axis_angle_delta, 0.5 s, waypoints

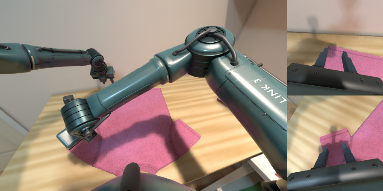R 343 196 851, 33 40 -85, 78 -63 1, 40. L 680 157 872, 51 -1 -86, -1 -100 1, 41. Base. Camera 115 -8 1203, 78 -7 -63, -9 -100 0

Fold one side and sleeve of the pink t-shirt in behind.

right position: 0.9 6.8 -3.2; rotation: 0.30 -0.24 0.92 8.5; gripper: 3.7
left position: 1.4 -0.4 -5.2; rotation: -0.07 -0.99 0.08 4.0; gripper: 3.8
base: 0.0 0.0 0.0
